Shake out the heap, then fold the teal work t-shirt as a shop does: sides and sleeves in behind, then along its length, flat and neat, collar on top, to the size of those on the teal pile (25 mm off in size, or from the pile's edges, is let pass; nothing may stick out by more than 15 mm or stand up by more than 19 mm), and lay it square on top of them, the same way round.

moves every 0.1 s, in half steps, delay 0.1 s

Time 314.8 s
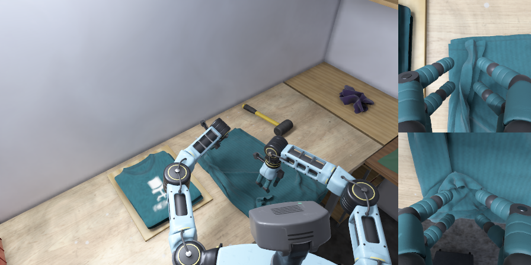C545 R558760433497600499576503565026t519478631i519521631m481521631r481479631e614705378 L497762491474588539583500556026t519522631i519480630m481480631r481520631e472708403

R488532492503516497500 L500546513503502503500
R493522494504512498500 L500532509m500499500r500501500
R497510495 L501518502
R500504496 L500506500503500501500
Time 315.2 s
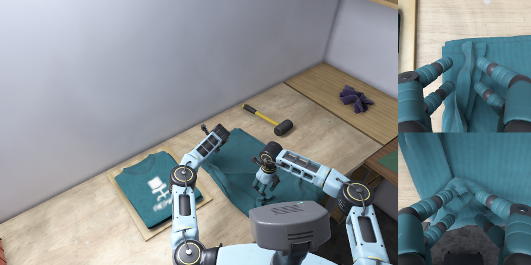C545 R556766432500600500582500557028t519478631i519522631m481522631r481479631e612708379 L497771494472587541583500556029t519522631i519477631m481478631r481522631e476712403

hold
R501500497500500500500
hold
hold
R503498497500498500500
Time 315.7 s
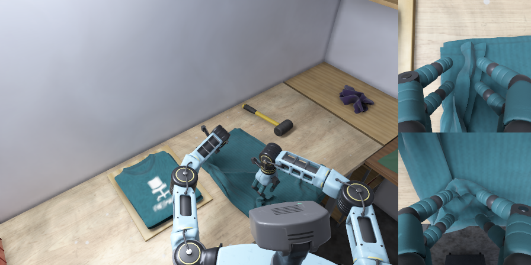C545 R556767432500600500583500556029t519478631i519522631m481522631r481478631e611708379 L496772494472587541583500556029t519522631i519477631m481478631r481522631e477713403

R503498497502496499500i500499500r500501500 Li500501500
R504498494502492499500t500504499i500494499m500494499r500506499 L500498496502500499500
R504500494504486500500t500500501i500499500m500500501r500500501
R505500491506480499500i500501500r500499500 L499498498503500501500
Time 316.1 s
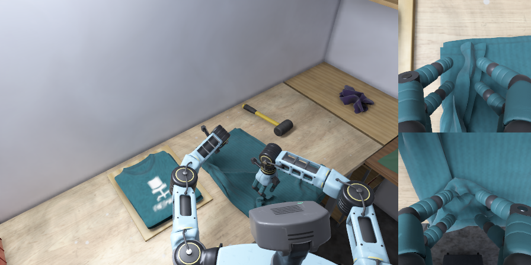C545 R556767432501600501581499558025t519479630i519520631m481520630r481480630e612708379 L496772494472587542583500556028t519522631i519478631m481478631r481522631e477713403

R507502492509474500500t500499501 L497498499504502500500
R510502489511468499500m500501500r500498500 L498498501504502500500
R510502489513464499500 L497498499506502499500
R510504489513460499500 L497498499506502499500
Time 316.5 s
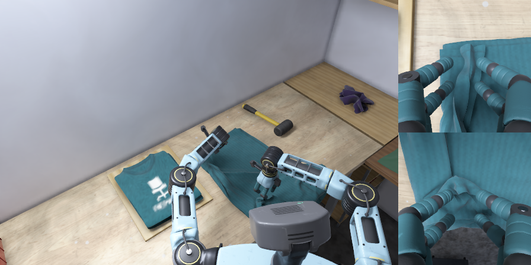C545 R557767431500600506571495570027t519478632i519522631m481522631r481478631e615707378 L496772495473586544584499555028t519522631i519478631m481478631r481522631e476713403

R510506489514456498500e529490491 L497500499507502501500t500499500m500501500r500499500
R510506489514454498500e529492491 L496500502507502501500
R511506491514454498500 L496502502507502501500
R509506491514454498500 L498500501506502499500
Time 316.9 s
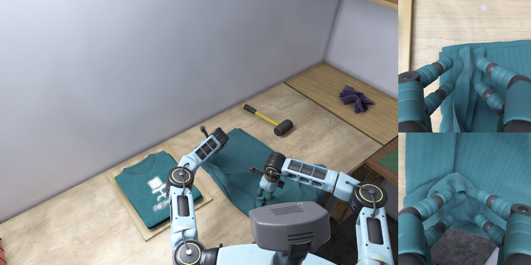C545 R559768429499599515551488585028t519478632i519522631m481522631r481478631e620706377 L495772496473584547584497554027t519522631i519478631m481478631r481521631e474713403

R507508492514454498500 L498502501506504499500
R507510492514454498500 L498502501506504499500
R507510492514454498500i500499500r500501500 L497502499507504501500
R506510493514454498500 L497504499507502501500
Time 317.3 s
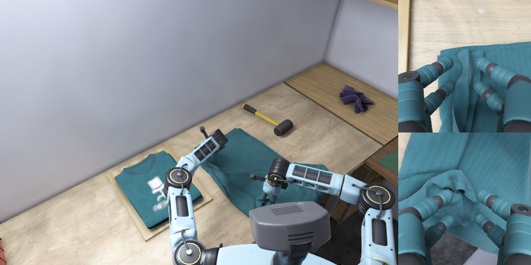C545 R560770429496597522527480594028t519478632i519522631m481522631r481478631e625706375 L495773497474582551585495552027t519521631i519478631m481479631r481521631e472713403

R506510493514454498500 L497504499507502501500
R506512495514454498500 L497504499506502499500
R506512495514454498500 L499504498506502499500
R505512496513454499500 L499504498508502498500
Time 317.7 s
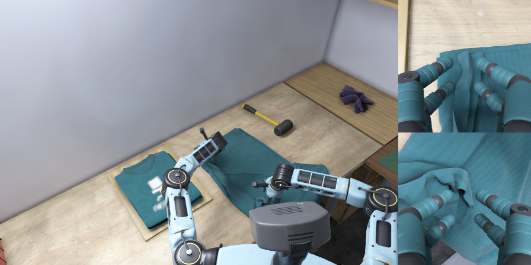C545 R560772428490595529501471596027t519478632i519521631m481522631r481479631e630707373 L495774497474580554586493551027t519521631i519478631m481479631r481521631e470714402

R503512497514454498500m500499500 L499504498509504500500i500501500
R503512497514454498500 L499504498
R503512497514456498500 L498504501506504499500e501496502
R503512497513458499500 L499504498506502499500
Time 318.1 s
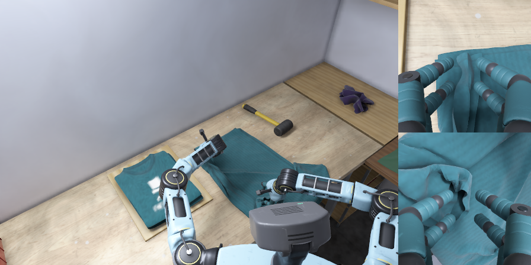C545 R561774428483593533475463590027t519478631i519521631m481521631r481479631e634708371 L494775497476578558587491549026t519521631i519479631m481479631r481521631e468714402

R503512497511462499500 L499504498506502499500
R502514499509474500500 L499508498
R500516500 L499510498
R498520501 L499512498
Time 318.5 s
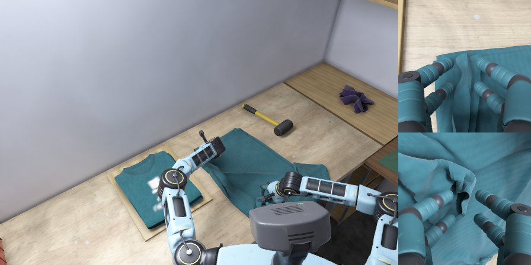C545 R561776428477591535458458581027t519478631i519521631m481521631r481479631e637710369 L494776498476576560587489548026t519521631i519479631m481479631r481521631e467714402

R497522503500498500500 L499514498
R495522504 L499516498
R496520506 L499518498
R494518505 L499516498
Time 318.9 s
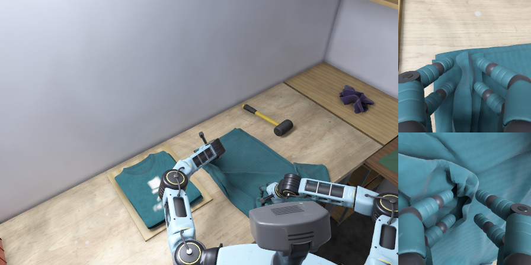C545 R560780429477591535457458580027t519478632i519521631m481521631r481479631e636712370 L494779498477576560587489548026t519521631i519479631m481479631r481521631e468715402

R494514507 L501516497
R494510507 L501514497
R494506507 L501512497
R494504507 L501510497
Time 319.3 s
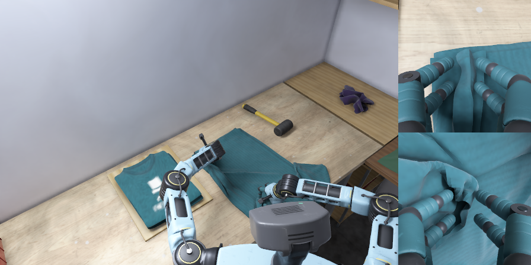C545 R559782431477591535457458580027t519478632i519521631m481521631r481479631e634713371 L494782498477576560587489548026t519521631i519479631m481479631r481521631e468716402

R494502507 L500508496
R494500505 L500506496
R495500504 L500504496
R495500504
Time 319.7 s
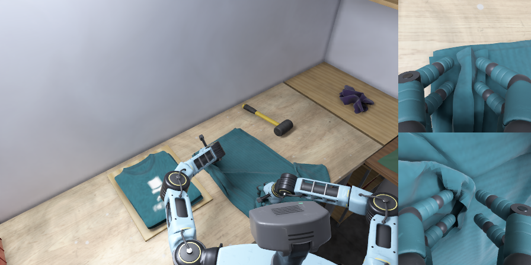C545 R558783432477591535457458580027t519478632i519521631m481521631r481479631e633714372 L494783498477576561587489548026t519521631i519479631m481479631r481521631e469717402

R497500503 L501502497
hold
Lm500501500
R500498500
hold
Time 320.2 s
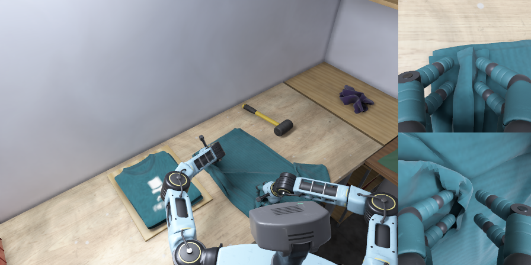C545 R557783433477591535457458580027t519478632i519521631m481521631r481479631e632714372 L494784498477576560587489548026t519521631i519479631m481479631r481521631e469718402

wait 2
Lm500500499
Lr500499500
Lt500499500
R499500498
R497502499 Lt500499500i500503499m500501500r500498500
R496502502 L499500498t500495499i500508498m500506499r500493498
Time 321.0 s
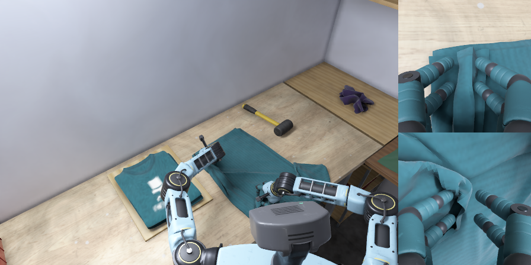C545 R557783433477591535457458580027t519478632i519521631m481521631r481479631e631714372 L494784498477576560587489548025t519521631i519479631m481479630r481521631e469718402

R495504504 L499500498501500502500t500499500i500501500m500500501r500499500
R496504506 L499502498t500495499i500507498m500506499r500493498
R494504507t500502499i500499500m500498500r500501500 Lt500500501i500499501m500499501r500501501
R495504504t500506498i500493498m500493498r500507498 Lt500495499i500507498m500507498r500493498
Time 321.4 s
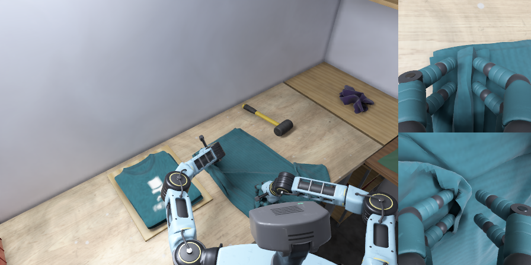C545 R556784434477591535457458580027t519478631i519521631m481521631r481479631e630715373 L494784498476576561587489548016t519517631i519484630m481483630r481516630e470718402

R495502503t500511496i500485495m500485495r500515495 Lt500498500i500501501m500503501r500498501
R496500502t500517493i500475489m500475488r500525489 Lt500495498i500507498m500507498r500493498
Rt500519492i500473486m500473485r500527486 L501500497t500500501i500498501m500498501r500502501
Rt500513495i500483492m500482491r500518491 Lt500498500i500504499m500504499r500496499
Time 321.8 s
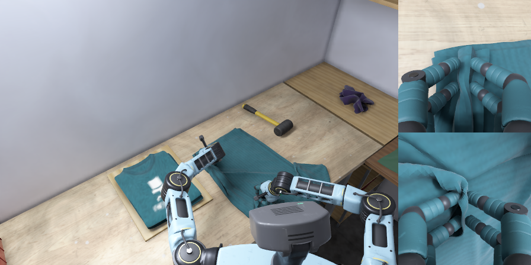C545 R555784435477591535457458580001t519490627i519507626m481507627r481492627e629715373 L494784498476576561587490548008t519513630i519488630m481487630r481513630e470718402

Rt500508498i500489496m500488495r500512495 Lt500502501i500497501m500498501r500502501
Rt500510496i500485493m500484492r500516492 Lt500498499i500503499m500503499r500497499
R500500500t500510496i500485493m500484492r500516492 Lt500500501i500498501m500498501r500502501
Rt500509497i500487494m500485494r500514494 Lt500497499i500503499m500503499r500497499
Rt500508497i500488494m500487494r500513494 Lt500492497i500511496m500512496r500488496
Rt500508497i500489495m500488495r500512495 Lt500499500i500499501m500499501r500501501
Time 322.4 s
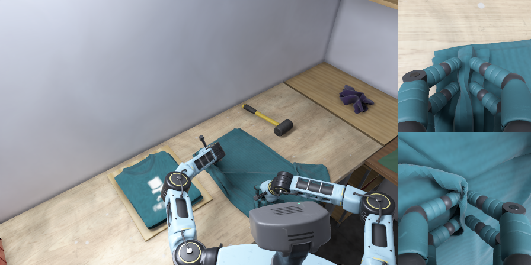C545 R555784436477591535457458580001t518491628i519507627m481507628r481492628e629715373 L494784498476576561587490548008t519513631i519488630m481487630r481513630e470718402

Rt500507498i500491497m500490496r500511496 Lt500499500i500501500m500502500r500498500
Rt500510496i500486494m500485493r500515493 Lt500503502i500495503m500497502r500503502
Rt500515493i500479488m500478487r500522487 Lt500499500i500502500m500502500r500498500
R500498500i500479489m500479488r500522488 L499500498t500501501i500498501m500498501r500502501
Rt500514494i500481490m500480489r500520489 Lt500498499i500504499m500503499r500496499
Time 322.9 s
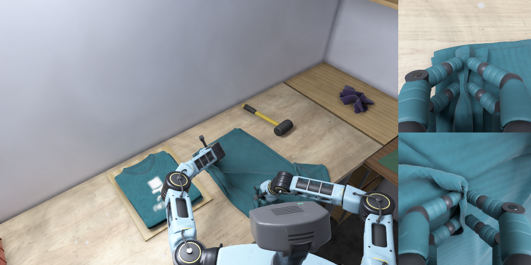C545 R555784436477591535457458580000t518491629i519508628m481507628r481492628e629715373 L494784498476576561587489548003t519510630i519491630m481490630r481510630e470718402

Rt500517491i500476486m500475485r500525485 Lt500500501i500499501m500498501r500501501
Rt500519489i500474483m500473482r500527482 Lt500496501i500503501m500502501r500497501
Ri500473483m500472482r500528482 Lt500497501i500503501
Lt500495500i500504500m500503501r500496500
Lt500494500i500505500m500504501r500495500
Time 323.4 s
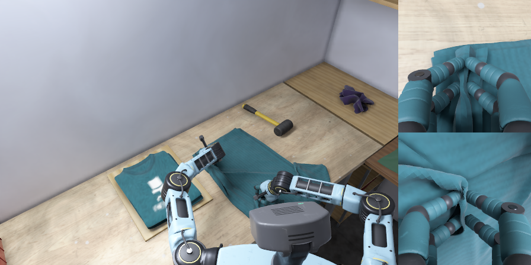C545 R555784436477591535457458580000t518491629i519507628m481507629r481492628e628715374 L494784498476576561587489548000t519508631i519493631m481490631r481509631e470718402

Lt500494500i500506500m500505500r500494500
Lt500494499m500506499r500493499
R500500500 Lt500493497i500508497m500508497r500492497
Lt500484492i500522488m500521489r500479489
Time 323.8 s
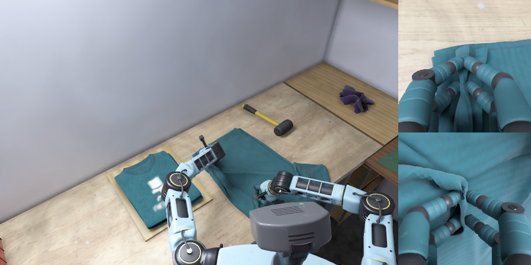C545 R555784436477591535457458580000t518491629i519507628m481507629r481492629e628715374 L494784498476576561587489548000t519505633i519493633m481491632r481508633e470718402

Lt500477486i500533478m500533480r500467479
Lt500473482i500538471m500538473r500463472
Lt500474483r500463473
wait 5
R498500501
hold
hold
hold
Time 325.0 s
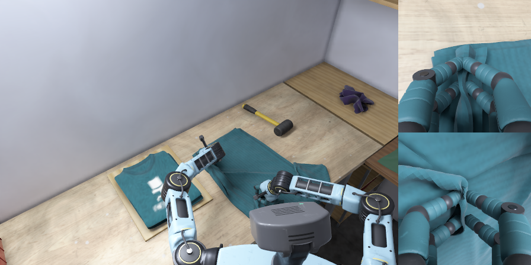C545 R555784436477591535457458580000t518491629i519507628m481507629r481492629e628715374 L494784498476576561587489548000t519503632i519494633m481492632r481507632e470718402

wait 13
R501496497
R502494499500502500500 L502500499
R502490499497506499500 L502496499
R501486502493508499500 L502494499
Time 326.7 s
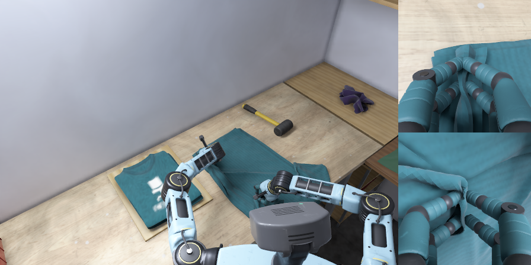C545 R555784436477591535457458580000t518491629i519507628m481507629r481492629e628715374 L494784498476576561587489548000t519503632i519494633m481492632r481507632e470718402

R501482502491510500500 L502490499
R503478503491512500500 L502486499
R505478502490512498500 L502484499
R505480502488514499500 L502482499
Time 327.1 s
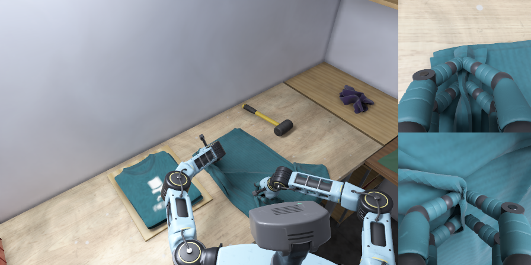C545 R555781437479592532462462585000t518491629i519507628m481507629r481492629e627714374 L494783499476576561587489548000t519503632i519494633m481492632r481507632e470718402

R506482504488514499500 L502484499
R506484504490514498500 L504484498
R507484506490514498500 L504486498
R506486504491516500500 L506486499
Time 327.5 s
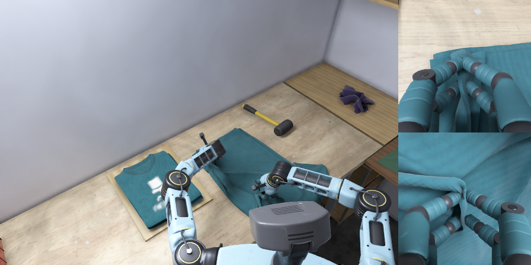C545 R556778438482595527469468590000t518491629i519507628m481507629r481492629e625713375 L494780499476576561587489548000t519503632i519494633m481492632r481507632e470717402

R507486506491516500500 L504486500
R507488506493516499500 L507486501
R510488507492514497500 L507488501
R510488507490514498500 L510488502
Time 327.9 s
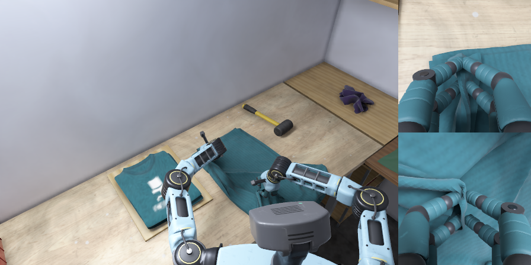C545 R557776439485596524477473594000t518491629i519507628m481506629r481492629e623712376 L495778500476576561587490548000t519503632i519494633m481492632r481507632e470716402

R510490507490516498500 L510488502
R508490507490516498500 L511488504
R508492507493516499500 L511490504
R510492508493514499500 L511490504
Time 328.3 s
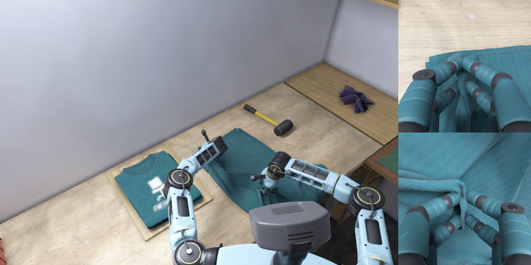C545 R559775441488597519485479597000t518491629i519507628m481506629r481492629e620711377 L497777501476576561587489548000t519503632i519494633m481492632r481507632e472715403

R510494508493514499500 L512492501
R510496507493512499500 L510492502
R506498504495508498500 L507494501
R505498502497506499500 L504494500
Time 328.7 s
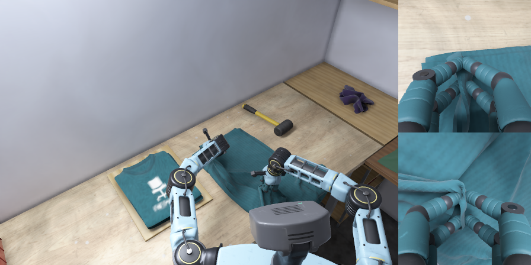C545 R561774442490598516492483598000t518491629i519507628m481506629r481492629e618711378 L498776502476576561587489548000t519503632i519494633m481492632r481507632e474715403

hold
hold
R501500497
hold
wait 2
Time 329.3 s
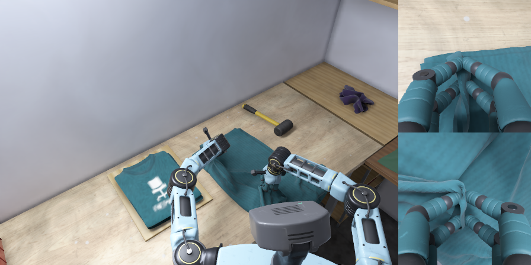C545 R561774443491598515494484599000t518491629i519507628m481506629r481492629e617711378 L499775502476576561587489548000t519503632i519494633m481492632r481507632e475715403

hold
R502498495
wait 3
R501498497498500501500
hold
